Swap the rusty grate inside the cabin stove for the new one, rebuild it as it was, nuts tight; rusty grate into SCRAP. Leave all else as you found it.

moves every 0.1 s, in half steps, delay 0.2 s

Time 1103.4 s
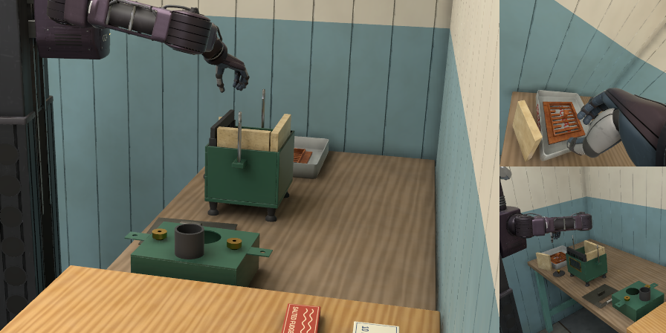C518 R487614769501596529583483553031t513518605i517561605m503561605r490561602l477563592e467566676

R483554589504530496500
R487568567502522496500e479560587
R491574543502514498500e478550556
R494566522500508498500e480538531
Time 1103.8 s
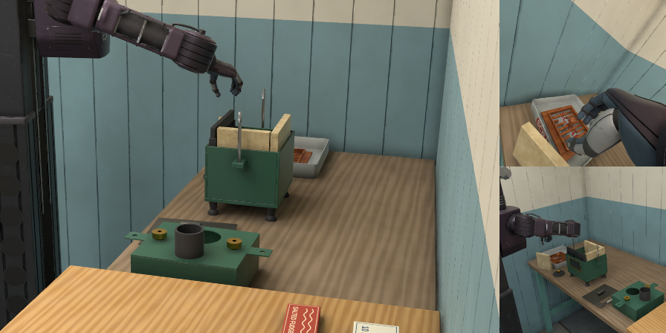C518 R484622789510594531593479532031t513518605i517561605m503561605r490561602l477563592e468581700

R498544506e487524511
R498522500
hold
hold
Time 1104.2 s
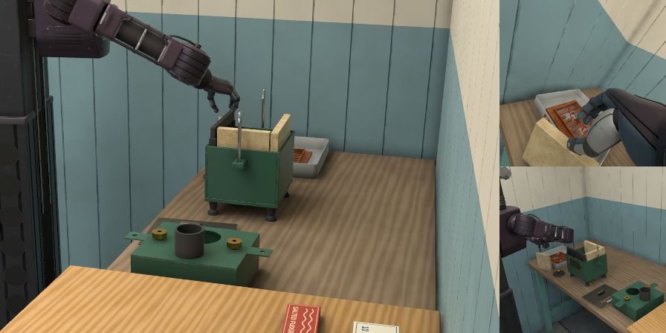C518 R484635795514594531594478525031t513518605i517561605m503561605r490561602l477563592e464589708

hold
hold
R500500500
R500500498
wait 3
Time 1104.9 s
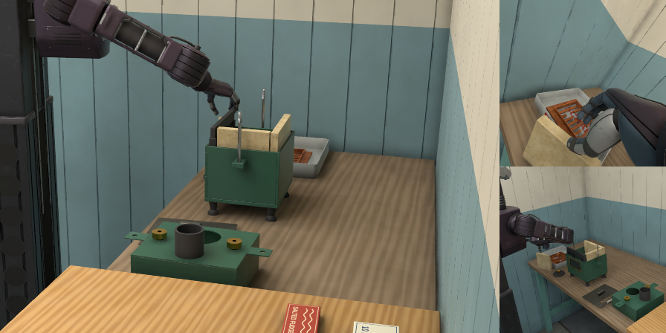C518 R484636794514594531594478525031t513518605i517561605m503561605r490561602l477563592e464589708

R498518500
R496534500
R496544502
R498544502
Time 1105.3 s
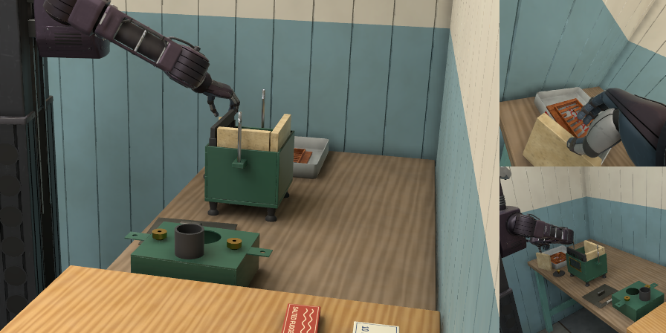C518 R483638794514594531594478525031t513518605i517561605m503561605r490561602l477563592e463590707

R500542500
R498536500e492512503
R498520502
R498506502
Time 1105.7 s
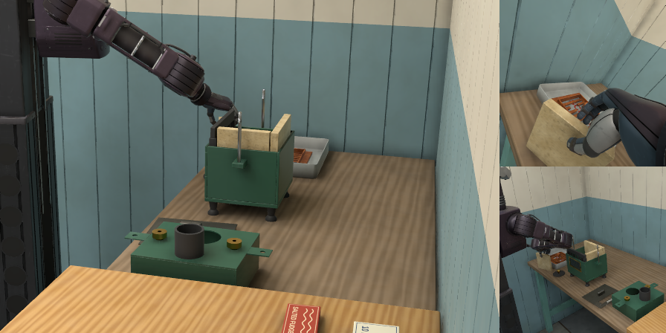C518 R483647794514594531594478525031t513518605i517561605m503561605r490561602l477563592e460595708

hold
Rt500505500i500495500m500495500r500494500l500495500
hold
Rt500505500i500495500m500495500r500494500l500495500
Rt500505500i500494500m500494500r500494500l500495500
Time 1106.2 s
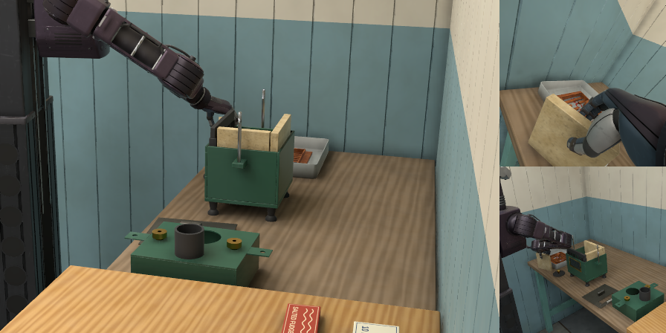C518 R483649794514594531594478525030t513518605i517560605m503561605r490561602l477563592e460595709

Ri500494500m500495500r500494500l500495500
Rt500504500i500500499m500494500r500494500l500495500
Rt499500500m500494500r500494500l500495500
Rt500502499i500497499m500499499l500494500
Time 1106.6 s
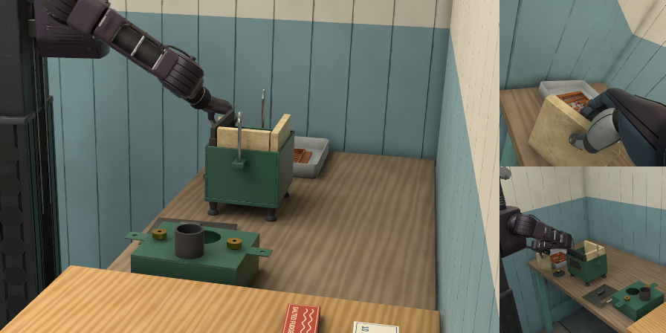C518 R483649794514594531594478525017t513524605i517554606m503552606r490551603l477555592e460595709

Rt501512496i500491499m500497498r500497499
Rt502523492i500487497m501496497r500496498
Rt503529488i499485495m501493497
hold
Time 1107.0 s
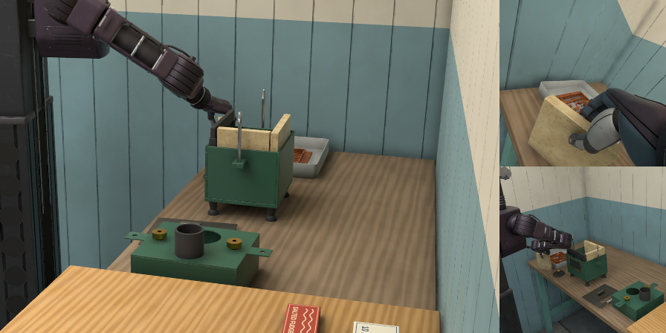C518 R483649794514594531594478525015t513524605i518553605m503550605r489547603l477548592e460595709

Rt502527489i499485494r501495498
Rt502526489
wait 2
R500478500
R500456500
R500424500
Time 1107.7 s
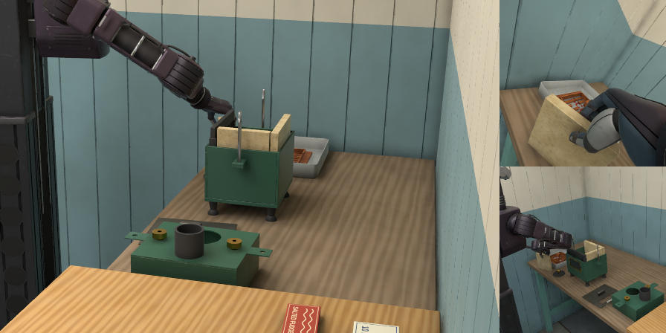C518 R483649794514594531594478525013t513526604i517552605m504550605r489547603l477548592e460595709

R498400498e529450490
R501386488500498500500e534438481
R504388478500496500500e532434470
R509396465500492500500e527436456
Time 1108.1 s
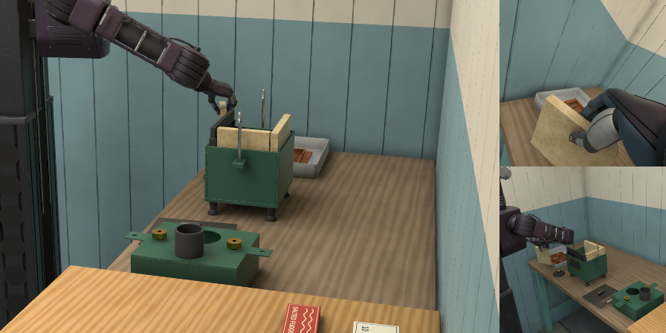C518 R483633794514594531594478525013t514526604i517552605m504550605r489546602l477547592e463590707

R512400455500490500500e524432444
R513406441500490500500e518432429
R515412431502488500500e506438416
R518424423500486500500e497438404
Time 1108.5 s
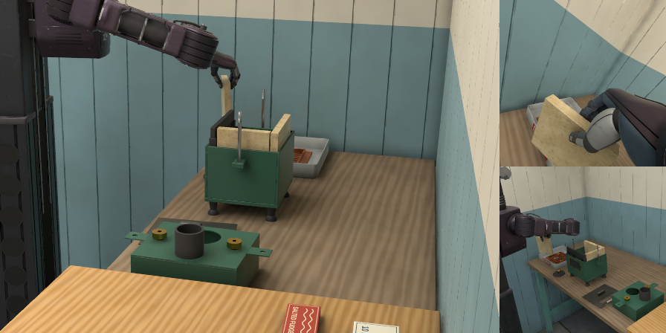C518 R485613786512594532593478530013t514526604i517552605m504550605r489546602l477547592e469577699

R519432415500484500500e486440397
R519436413500484500500t500527489i500484494e476442398
R521438411500482500500e464446395
R523444410500480500500e454446396
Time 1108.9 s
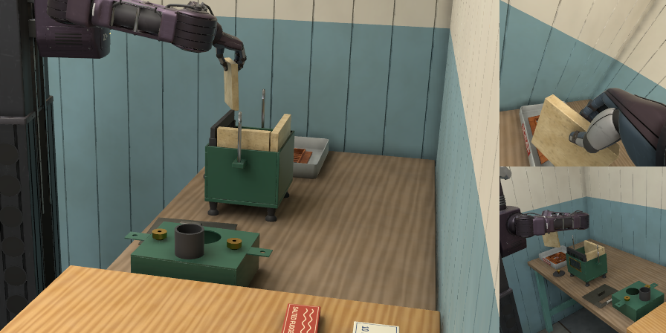C518 R489598770508594533589478539013t514526604i517552605m504549605r489546602l477547592e469564680

R525452406500478500500e445448401
R528462404500478500500
R530470404500474500500
R534480402500472500500
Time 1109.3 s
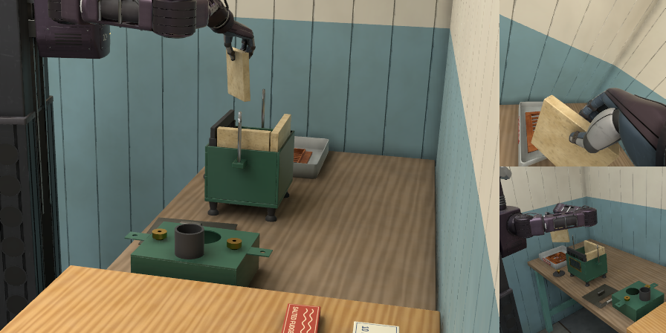C518 R494588750503594534583478552013t513525605i518552605m504549605r489546602l477547592e460554659

R538486403500470500500
R537492407500470498500i499485494m500495498
R533496414500470498500
R521502435500476500500
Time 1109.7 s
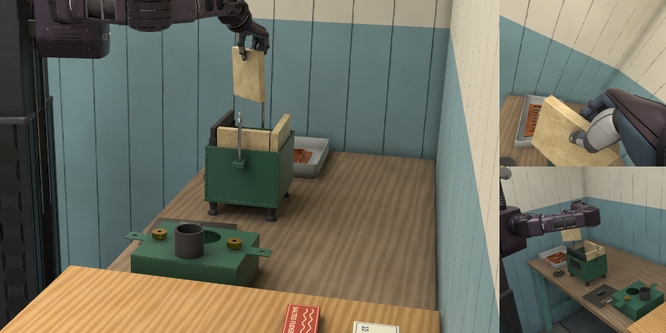C518 R502585730497594534571478567013t513525605i518551605m504549605r489546602l477547592e449549646

R511506461500484500500
R503504484
hold
hold
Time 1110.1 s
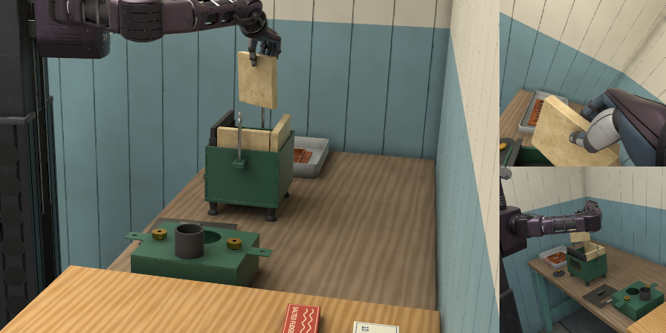C518 R506586718492594534561478576013t513525605i517552605m504550605r489546602l477547592e445553643

hold
hold
hold
R496496504
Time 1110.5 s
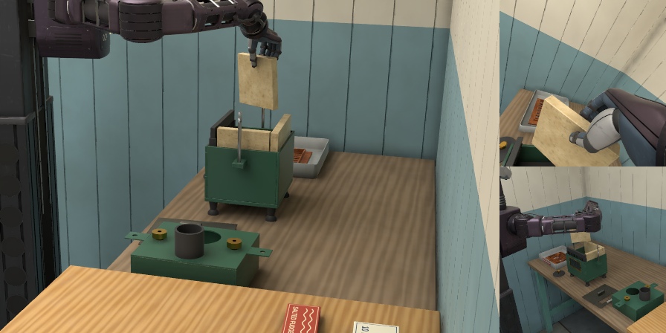C518 R506587718492594534561478576013t513525605i517552605m504550605r489547602l477547592e445554643

hold
hold
hold
R500512504498498506500
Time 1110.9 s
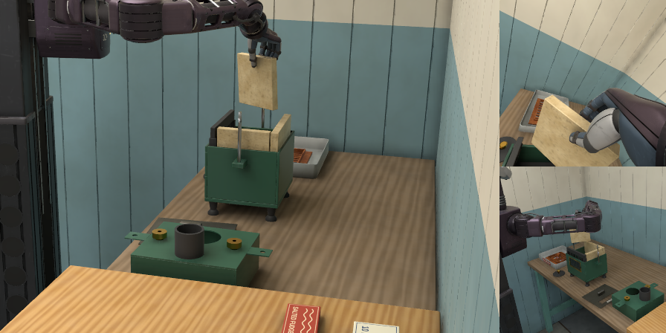C518 R506587718492594534561478576013t513525605i517552605m504550605r489547602l477547592e445554643

R502528506497496510500
R501546508497494510500
R501550508498494506500e513518513
R499538508500488502500e515518515
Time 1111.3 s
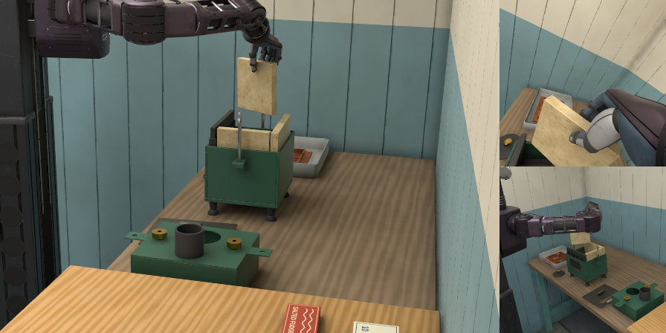C518 R506590718489594532560481577013t513525605i517552605m504550605r489547602l477547592e447555644

R499522510502480498500e517518517
R501510512502476498500e520518522
R503506512502474498500e520518524
R503506512502476498500e520514524
